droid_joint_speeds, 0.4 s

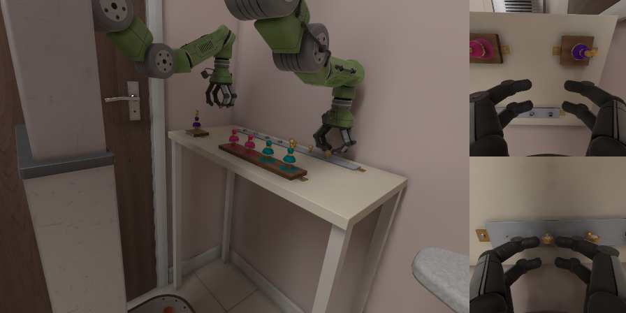R joints -5 33 16 39 146 108 61, 627 -146 24, 0 0 -100, 1 100 0, 21, tips 19 -18 130, 18 18 130, -18 18 130, -18 -18 130. L joints 10 -19 59 76 113 156 13, 447 261 123, 0 0 -100, 1 100 0, 45, tips 18 30 131, 18 -31 131, -18 -31 131, -18 31 131. Torso joints 835. Base. Camera -159 -523 257, 63 70 -32, 76 -65 7

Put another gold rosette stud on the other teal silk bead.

[0.00, 0.01, -0.02, -0.01, 0.02, -0.04, 0.02, 0.89, 0.000, -0.002, 0.000, 0.000, 0.001, 0.000, 0.000, -0.015, 0.000, 0.000, 0.014, 0.000, 0.00, 0.00, 0.00, 0.00, 0.00, 0.00, 0.00, 0.64, 0.000, 0.000, 0.000, 0.000, 0.000, 0.000, 0.000, 0.000, 0.000, 0.000, 0.000, 0.000, 0.000, 0.000, 0.000, 0.000]
